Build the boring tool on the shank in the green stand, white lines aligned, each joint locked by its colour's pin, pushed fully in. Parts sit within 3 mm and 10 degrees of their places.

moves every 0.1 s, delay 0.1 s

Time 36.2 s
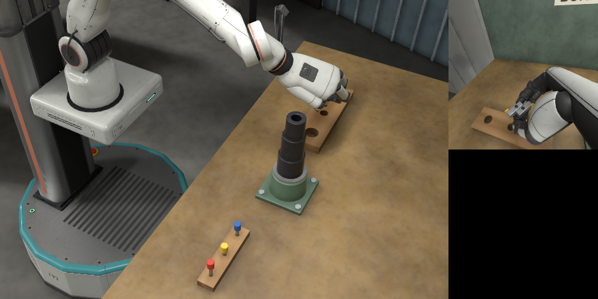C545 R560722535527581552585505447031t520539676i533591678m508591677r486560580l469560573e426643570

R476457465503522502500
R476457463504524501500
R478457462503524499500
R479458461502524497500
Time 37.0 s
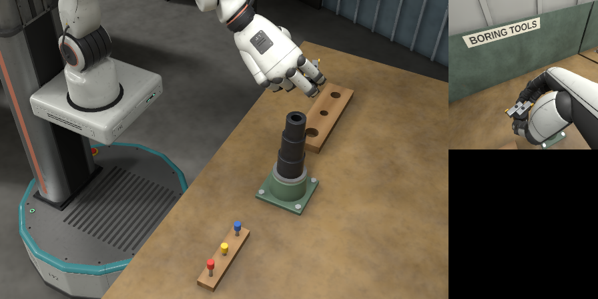C545 R544687500561575526531508405031t520539676i533591678m508591677r486560580l469560573e410638579

R483486465495516498500
R486495473495511500500
R489501480496508501500
R493504488497505501500
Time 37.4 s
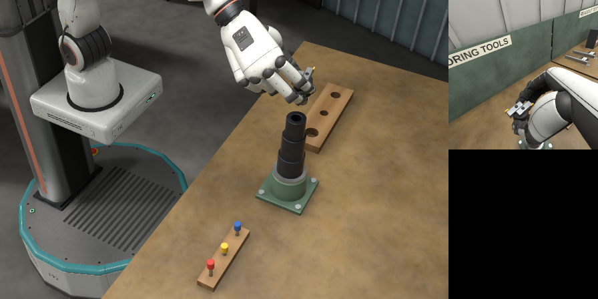C545 R538683485566575509511502401031t520539676i533591678m508591677r486560580l469560573e409638580

R496505495
R498503499
hold
hold
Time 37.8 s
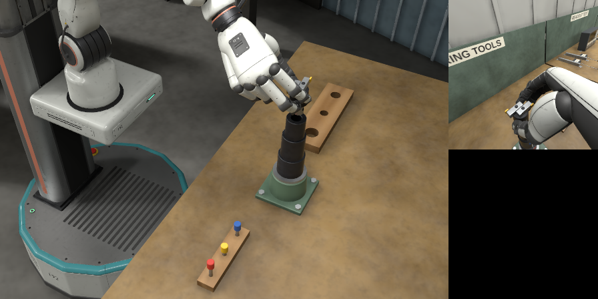C545 R537685482566575505508500400031t520539676i533591678m508591677r486560580l469560573e409638579

R499498501500501502500
R499499500500502503500
R500501501500503504500
R500503501500504505500
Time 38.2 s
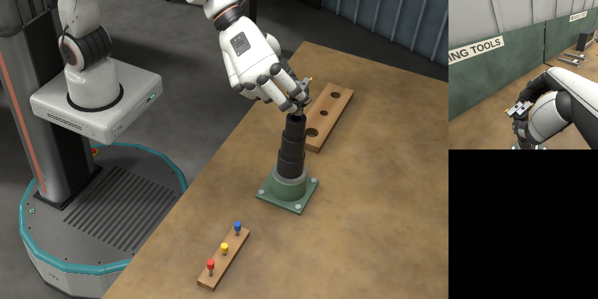C545 R537685482564577504506500400031t520539676i533591678m508591677r486560580l469560573e410638579

R500505501
R498508500500501501500
R498511500
R499512501
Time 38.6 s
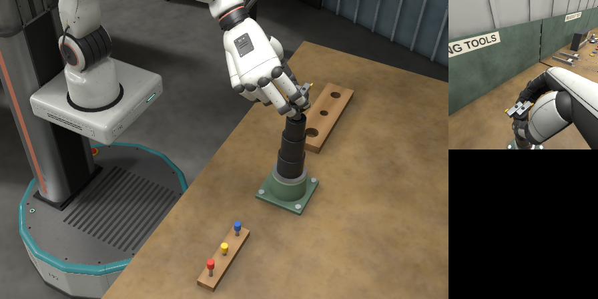C545 R537689482560580502502501400031t520539676i533591678m508591677r486560580l469560573e412638578

R499512501t505531490i498482494m500486495r500501499
R498509501
R498505500
R498503500
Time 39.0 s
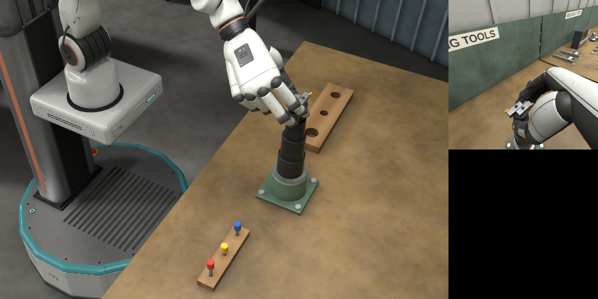C545 R537694482560580502502501400031t521539676i534591678m508591677r486561579l469560572e412638578

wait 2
R499499501
hold
R499500500t503524493i498487496m500490496
R499499500t501508498i499495499m500496499
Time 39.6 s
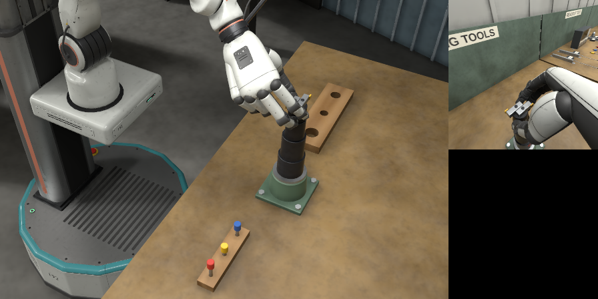C545 R537695482560580502502501400033t521537676i534591678m509591677r486561579l469560572e412638578

Rt500499500i500501500m500501500
Rt500499500i500501500
Rt500499500i500502500m500502500
Rt500499500i500502500m500502500
Rt500495500i500507500m500507500r500499502l500499502
R497499501t500489500i500512500m500511500r500496504l500500504
R493498500t500492500r500498509l501497507
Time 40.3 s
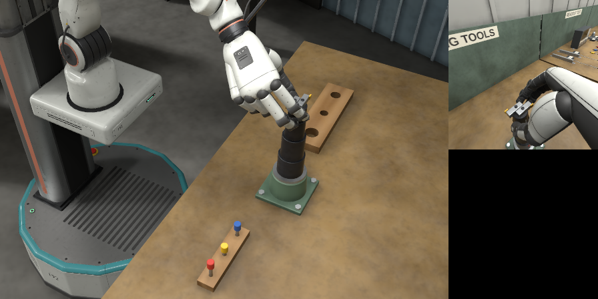C545 R536695482560580502502501400048t521531676i534600678m509600677r486559582l468559574e412638578

R487496500t500497501r500499506l502496506
R482496500r500500503l501498506
R478494500r500500503l501499504
R476492500
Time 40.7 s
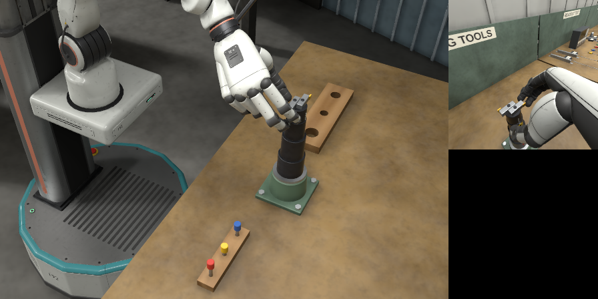C545 R529694482560580502502501400056t521527677i534605678m509605677r486557588l470556582e407638581

R479493500r500500503l500500502
R486495500r500500503
R493498500r500500503
R498499500
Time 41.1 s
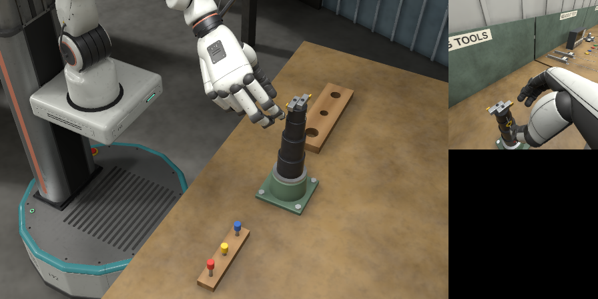C545 R523692482560580502502501400056t521527677i534605678m509605677r486557592l469556584e404637584

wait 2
Ri499500500m500501500
Rt500496500i498506501m500495498
Rt500483502i495520503m499476483
Rt501472501i494534500m499459454
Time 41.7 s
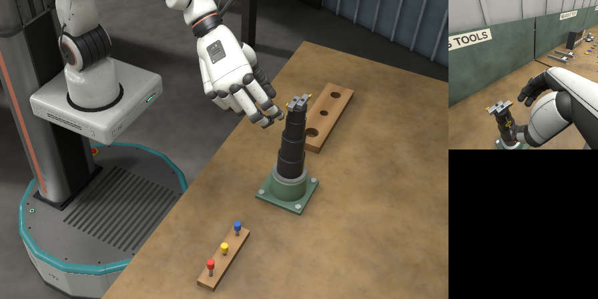C545 R523692482560580502502501400059t521525677i533610679m508601676r486557593l469556584e404637584

Rt501464498i492529498m500467442
Rt500474496i492520495m502485452
Ri495509497m501497480
Rt500496499m501499492
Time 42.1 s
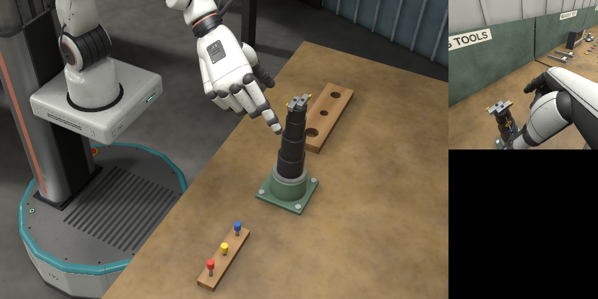C545 R523692482560580502502501400094t522488676i524644678m508562615r486557593l469556584e404637584

Rm500501496
hold
hold
hold
